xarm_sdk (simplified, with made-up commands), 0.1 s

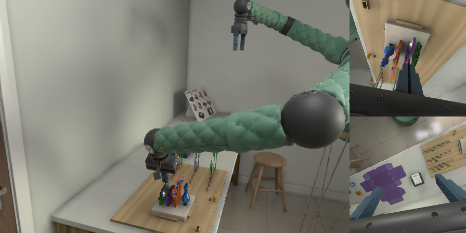R 633 -107 664, 0 0 -100, 0 100 0, 110. L 680 547 177, 8 -44 -89, 98 19 0, 2. Camera 198 1366 688, 46 -84 -26, -87 -49 3
right.set_servo_cartesian([632.6, -107.5, 663.6, -179.9, -0.1, 180.0])
right.set_gripper_position(850)
left.set_servo_cartesian([679.6, 547.3, 176.8, -179.8, 26.8, 101.1])
left.set_gripper_position(16)

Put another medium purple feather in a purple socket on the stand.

right.set_servo_cartesian([633.0, -107.5, 663.3, -180.0, -0.1, 179.9])
left.set_servo_cartesian([680.6, 546.8, 176.9, -179.8, 26.8, 101.1])
left.set_gripper_position(147)
